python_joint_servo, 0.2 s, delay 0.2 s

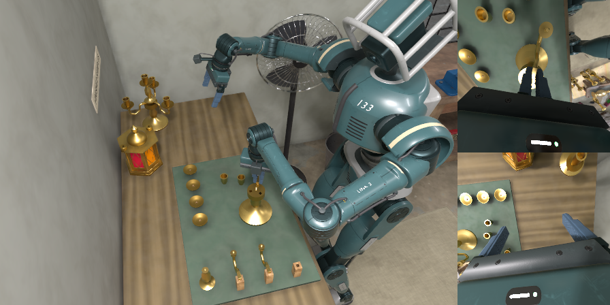R joints 68 60 -47 107 -111 103 30, 496 -338 282, 33 -8 -94, 9 -99 11, 110. L joints 77 19 -80 101 -100 96 -39, 409 14 164, -2 -3 -100, -87 49 0, 9. Torso joints 447. Base. Camera 652 745 1081, -14 -69 -72, -97 23 -3
right.servo_j([1.181, 1.041, -0.820, 1.868, -1.942, 1.802, 0.531])
right.gripper.move(0.110)
left.servo_j([1.338, 0.329, -1.399, 1.761, -1.748, 1.674, -0.687])
left.gripper.move(0.009)
torso.move(0.447)
base.move(0.000, 0.000, 0.000)

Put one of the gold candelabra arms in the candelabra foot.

left.servo_j([1.323, 0.332, -1.410, 1.757, -1.763, 1.658, -0.692])
left.gripper.move(0.000)
